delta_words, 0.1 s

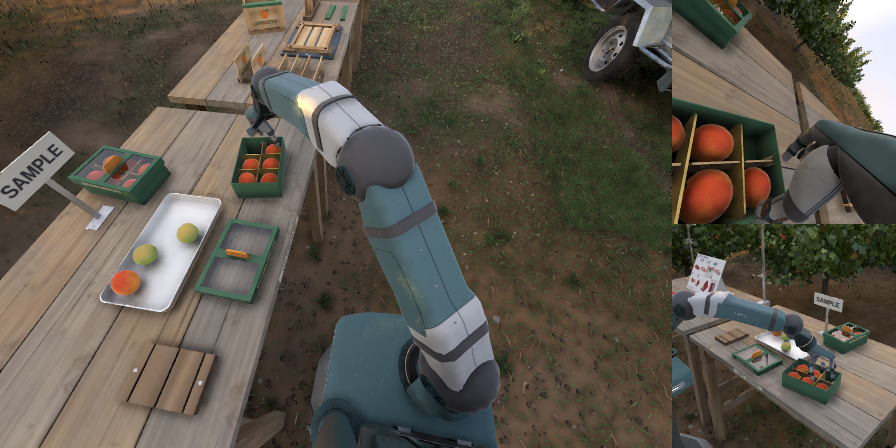R -207 500 628, 13 98 14, -73 0 68, 40, tips 15 9 125, 15 83 125, 6 44 67. Base. Camera 594, 0 84 54, 100 0 0

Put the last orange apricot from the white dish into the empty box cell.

R left 11 up 16 near 16 tipnear 1 ccw 1 open 3t500498500i500502500m500500505
